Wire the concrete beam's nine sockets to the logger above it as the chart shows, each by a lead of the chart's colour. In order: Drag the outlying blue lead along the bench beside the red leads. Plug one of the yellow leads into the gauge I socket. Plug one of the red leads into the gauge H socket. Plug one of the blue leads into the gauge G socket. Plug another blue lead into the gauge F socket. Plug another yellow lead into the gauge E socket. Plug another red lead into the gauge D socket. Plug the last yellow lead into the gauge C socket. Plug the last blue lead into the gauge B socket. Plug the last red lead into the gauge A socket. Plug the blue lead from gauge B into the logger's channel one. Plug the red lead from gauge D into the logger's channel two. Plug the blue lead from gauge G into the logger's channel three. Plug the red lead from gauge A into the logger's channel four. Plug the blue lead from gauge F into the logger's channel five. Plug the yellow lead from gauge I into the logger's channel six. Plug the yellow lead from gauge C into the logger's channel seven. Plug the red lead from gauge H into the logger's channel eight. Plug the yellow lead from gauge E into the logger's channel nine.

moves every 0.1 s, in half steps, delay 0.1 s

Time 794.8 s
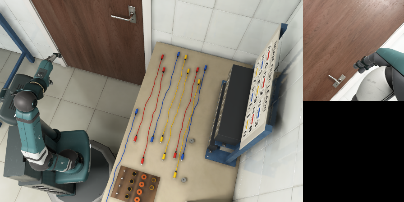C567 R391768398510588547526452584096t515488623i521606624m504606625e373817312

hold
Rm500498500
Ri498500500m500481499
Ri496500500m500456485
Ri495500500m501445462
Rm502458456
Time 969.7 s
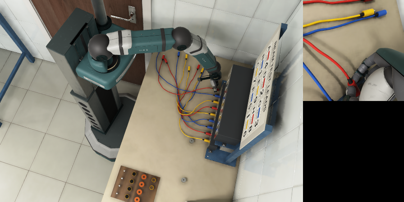C567 R590891428524578442518555582002t518534606i519558608m506545563e526761430

R512498495
R512500495t500509496i501491494
R512500495500500500500t500510495i502490493
R511498497t500512494i502488492
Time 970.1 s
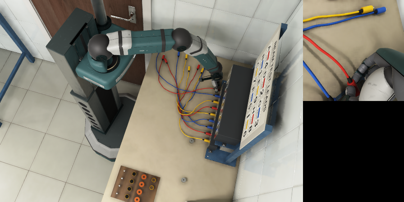C567 R592891428524578442517555581002t519534606i519557607m506545563e526763430

Rt500514493i502487492
Rt499515492i500486491
Rt499516492i501485491
Rt500516492
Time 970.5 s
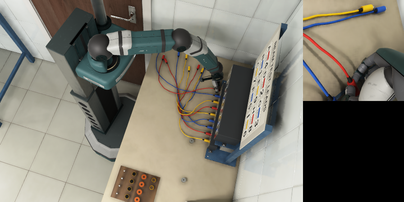C567 R593891428524578442517556581002t519534606i519557607m506545563e526763430

hold
hold
R511498497
R514498495
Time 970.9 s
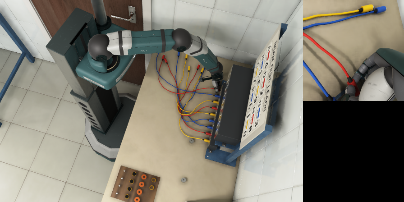C567 R593891428524578442517556581002t519534606i519557607m506545563e526763430

R516496494
R519496493
hold
hold
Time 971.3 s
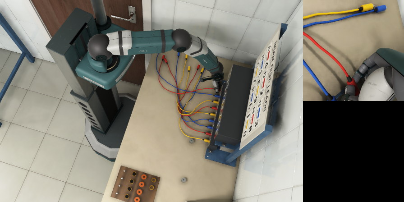C567 R594891427524578442517556581002t520535606i519558607m506545563e526764430

hold
R504498499t499509496i502491495
R500498500t500501500i500499500
R498500501t500498500i500502500
R495498503t500499500i499500500
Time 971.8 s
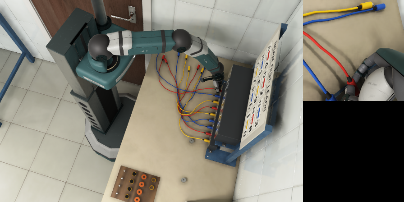C567 R594891427524578442517556581002t520535606i519558608m506545563e526763430

R489488511500498500500t500498500i499502500
R477476525502500499500t500496500i499504500
R453474543507512496500t499492501i499510500m500499505
R431478556515526492500t498494501i499508500m500498507
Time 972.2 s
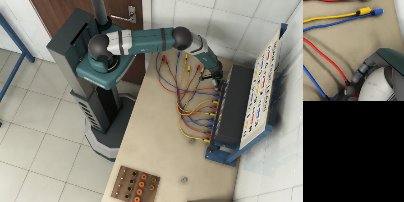C567 R591889430525578442518555582006t520532606i518561608m506545563e526759431

R417482560522538489500t498496500m500498507
R415486560526546488500t498499499m500500506
R421492555530548489500m500500505
R426494550532548490500
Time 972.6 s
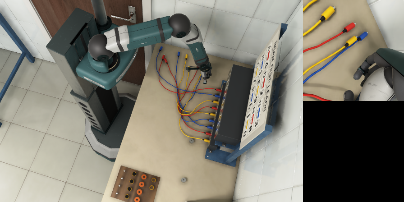C567 R575885442517584449543541581015t518525607i517568608m506543571e523747438

R430496545533548492500
R432496544535546493500
R435498540537546493500
R438498539539544494500
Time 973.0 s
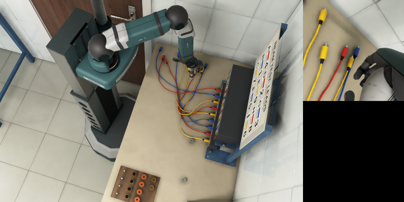C567 R559884453508594466572519567015t517525606i517569608m506543574e520742444

R438500539540544496500
R438500539542542497500
R436500539542540497500
R434500538544538499500
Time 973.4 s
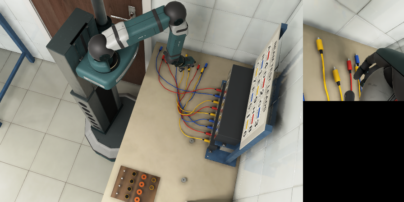C567 R546884462504600493590499543015t517525606i517569608m506543574e519743450

R431502539547536502500
R431502541549532503500
R425504546551530503500
R420508549552526506500
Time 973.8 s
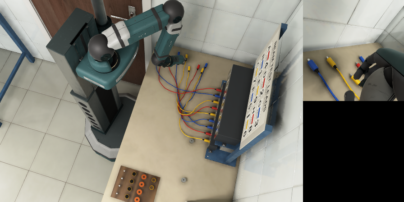C567 R532884471506597526598490515015t517525606i517569608m506543574e517750458

R416512558553520510500
R414516564553512512500
R425520563542504513500
R441524557530498510500
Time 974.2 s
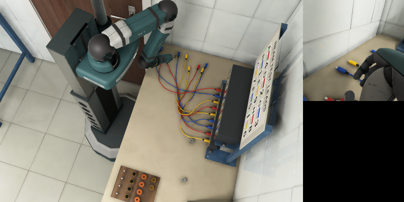C567 R514885484506581559600495497015t517525606i517569608m506543574e511765471

R467526547517494507500
R487526534506494502500
R497516518
R498506506500498500500
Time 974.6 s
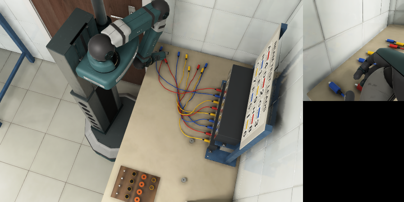C567 R506890495501571570600500499015t517525606i517569608m506543574e504774480

hold
hold
R505502514500498500500
R510506532500496500500
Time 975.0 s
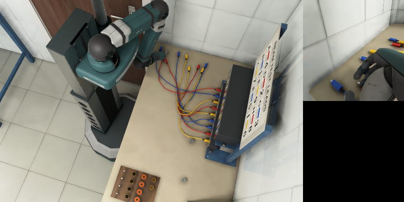C567 R506891496500571570600500500015t517525606i517569608m506543574e503775480

R513514545498494499500
R514520547498492499500
R511528536498494499500
R506532522t501505500i501495500
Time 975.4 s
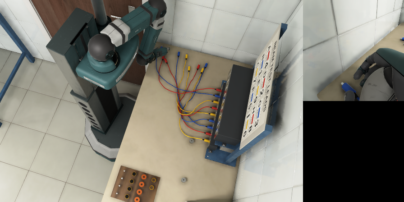C567 R509894505497572570600500505015t517525606i517569608m506543574e501774483

R502528509
R501520502500500500500t500504500i500495500
R501512498t500502500i501495500
Ri501495500
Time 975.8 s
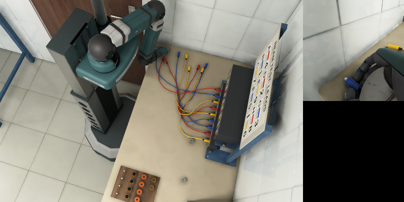C567 R509900507496572569600500506008t518530606i518563608m506543574e499779483

Rt500502500i501495500
R500500500t500503500i500495500
Rt500501499i500497498
Rt500508496i501492495m500500498
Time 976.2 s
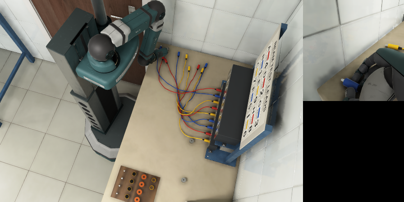C567 R509900507496572569600500506004t518531607i518559609m506543574e499780483

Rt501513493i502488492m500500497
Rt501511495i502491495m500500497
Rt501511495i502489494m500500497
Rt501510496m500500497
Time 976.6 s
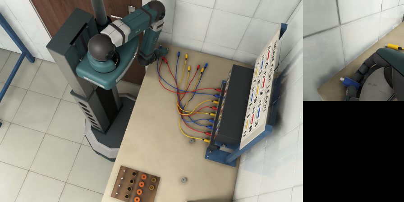C567 R509900507496572569600500506002t518534605i518558607m507544571e499779483

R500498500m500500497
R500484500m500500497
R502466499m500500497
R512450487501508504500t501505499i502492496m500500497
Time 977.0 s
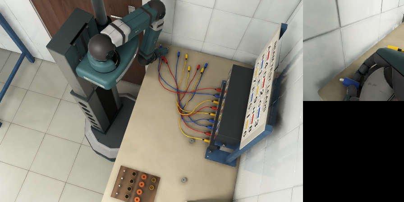C567 R509898507496572569600500506001t518535605i518557608m507544567e500778483

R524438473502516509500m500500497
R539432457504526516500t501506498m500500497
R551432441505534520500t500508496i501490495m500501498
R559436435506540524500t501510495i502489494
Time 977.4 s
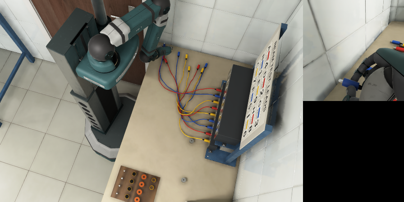C567 R516884500500570571599509492002t518534606i519557608m507544564e504765480

R560442433509544527500t501511494i502488493
R558448433510544525500t502513493i502486491
R557452435510544525500t502515491i498485490
R557454437510544525500
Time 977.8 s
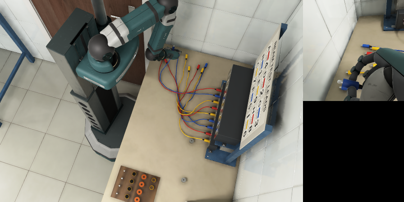C567 R528872486510566574588528463001t516534606i521556608m507545563e512747467

R557456437510544525500
R557456437510544523500t504515491
R555456436510544523500
R554456438510544523500
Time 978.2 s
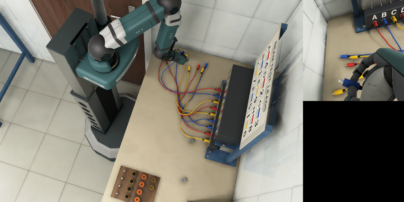C567 R541862473522563574566547441001t517534606i520557608m507545563e513732454

R554454438510544523500
R557454437511546522500
R560454433511546522500
R562454432511546522500
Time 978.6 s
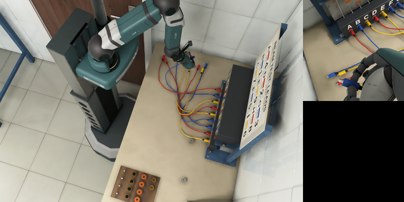C567 R553853460536561570534562429001t517534606i520557608m507545563e510718442

R564454430509546521500
R571456428509544519500
R578460426508542517500
R579472430507538514500
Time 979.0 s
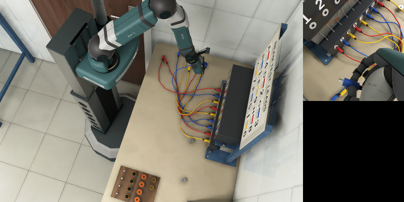C567 R568843446549563561500570428001t517534606i520557608m507545563e506710432

R574484439506530510500
R564500455502520507500
R554514469501512502500
R541518480
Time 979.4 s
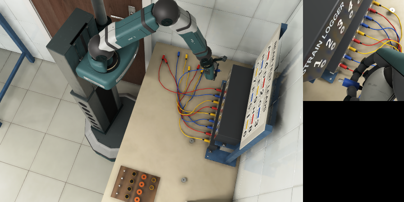C567 R583841435555564553481572433001t517534606i520557608m507545563e508712426

R528516487500502500500
Rt504513492i501487492
R502504499t504509495i500491495m500501499
Rt504506497i500494497
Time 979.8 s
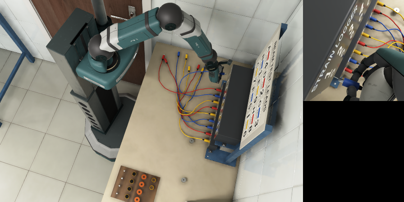C567 R588844432556565552480571433001t518534606i520557608m507545563e512717425

hold
Rt501506497
Rm500499500
hold
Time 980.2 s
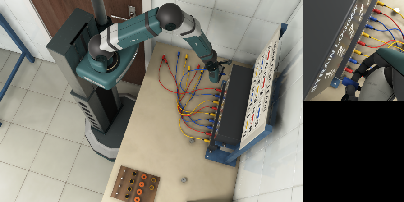C567 R588844432556564552480572433002t520534606i519557608m507546562e512717425

R501498496500500494500
R506498493500502485500
R508500492500504484500
R508500492501502490500
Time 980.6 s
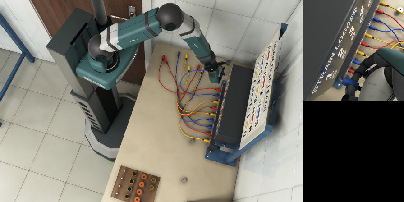C567 R589844432561560552484573433002t520534606i519557608m507545562e512717425

R510500494
R509500496
R509500496
R509498496
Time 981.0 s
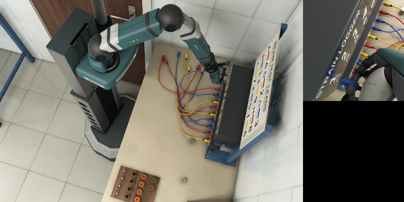C567 R591844431563559551486573433002t520534606i519558608m507545562e513718424

R511498497i501492496
R511498497t500508496i501490494m500500501
R513500497t501510495i502489493
Rt501511494i503488492
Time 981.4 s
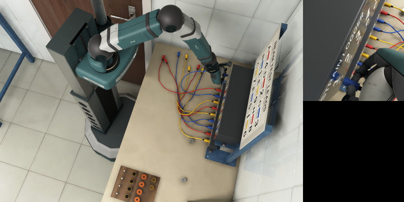C567 R592844430563559551485573433002t519534605i518557608m507545562e513719424

Rt502513494i503486492
Rt502514493i503485491
hold
R508498500
R512498501
R516496500
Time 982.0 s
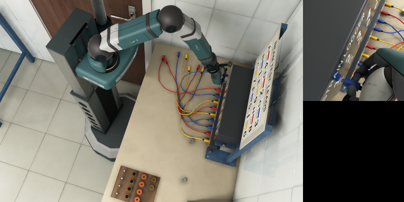C567 R593844430563559551485573433001t518535605i518557608m507545563e513719424

R519496499
R519496499
hold
Rt502514493
